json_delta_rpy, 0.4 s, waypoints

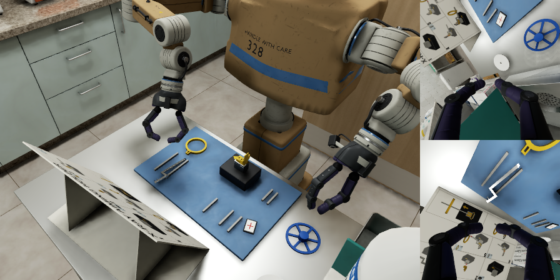R 476 -87 142, 48 21 -85, -57 81 -13, 20, tips 0 -20 130, 0 17 131. L 431 355 216, 66 -14 -74, -60 49 -63, 17, tips 0 17 146, 0 -16 146. Base. Camera 864 452 768, -53 -49 -69, -68 74 0

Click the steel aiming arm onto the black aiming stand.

{"right": {"position": {"x": 14.0, "y": 4.6, "z": -49.6}, "rotation": {"roll": 8.7, "pitch": 10.8, "yaw": -32.8}, "grip": 0.14, "thumb": {"thumb_x": 0.0, "thumb_y": 2.3, "thumb_z": 0.0}, "index": {"index_x": 0.0, "index_y": -0.3, "index_z": -0.1}}, "left": {"position": {"x": 0.0, "y": -0.2, "z": 0.1}, "rotation": {"roll": 0.0, "pitch": 0.0, "yaw": -0.1}, "index": {"index_x": 0.0, "index_y": 0.3, "index_z": -0.1}}, "base": {"forward": 0.3, "left": 0.1, "turn_left": 0.0}}
